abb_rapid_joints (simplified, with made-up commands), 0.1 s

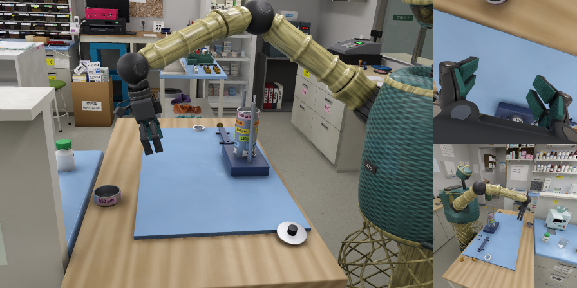R joints 127 17 39 75 -35 -82 32, 838 -127 151, -23 1 -97, -3 -100 0, 96. Torso joints 528. Base. Camera 847 945 581, -17 -91 -37, -99 17 4
MoveAbsJ [127.3,17.4,39.4,74.6,-35.4,-81.8,32.3], v10, fine, tool0;
g_MoveTo 96.3;
Set_torso [528.3];
Set_base [0.0,0.0,0.0];

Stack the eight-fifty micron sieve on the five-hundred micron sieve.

MoveAbsJ [124.0,14.2,39.6,69.2,-37.2,-78.0,31.7], v300, fine, tool0;
Set_torso [529.6];
